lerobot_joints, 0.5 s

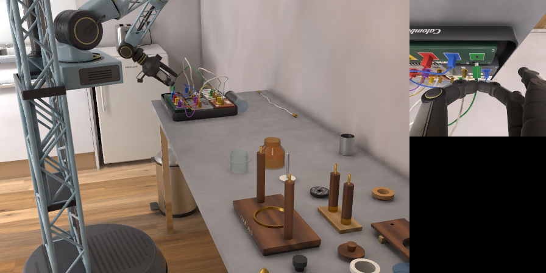R joints -15 63 48 122 -115 81 64, 559 383 107, 72 -17 -68, 26 97 2, 0, tips 0 -11 159, 30 95 176, 0 7 162, -30 95 176. Torso joints 577. Base. Camera -250 -1659 599, 41 85 -33, 90 -44 -3
{"j1.pos": -14.8, "j2.pos": 63.2, "j3.pos": 47.8, "j4.pos": 121.7, "j5.pos": -114.7, "j6.pos": 81.4, "j7.pos": 64.5, "grip.pos": 0, "thumb_x.pos": 0.0, "thumb_y.pos": -11.1, "thumb_z.pos": 158.6, "index_x.pos": 30.3, "index_y.pos": 95.0, "index_z.pos": 175.9, "middle_x.pos": 0.0, "middle_y.pos": 6.8, "middle_z.pos": 161.5, "ring_x.pos": -30.3, "ring_y.pos": 95.0, "ring_z.pos": 176.3, "t1.pos": 576.8, "forward.pos": 0.0, "left.pos": 0.0, "turn_left.pos": 0.0}

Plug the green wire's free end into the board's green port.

{"j1.pos": -20.7, "j2.pos": 66.7, "j3.pos": 46.0, "j4.pos": 115.5, "j5.pos": -107.0, "j6.pos": 91.6, "j7.pos": 72.0, "grip.pos": 0, "thumb_x.pos": 0.0, "thumb_y.pos": -2.4, "thumb_z.pos": 153.6, "index_x.pos": 30.3, "index_y.pos": 94.0, "index_z.pos": 175.9, "middle_x.pos": 0.0, "middle_y.pos": -7.2, "middle_z.pos": 152.5, "ring_x.pos": -30.3, "ring_y.pos": 94.7, "ring_z.pos": 176.4, "t1.pos": 576.3, "forward.pos": 0.0, "left.pos": 0.0, "turn_left.pos": 0.0}
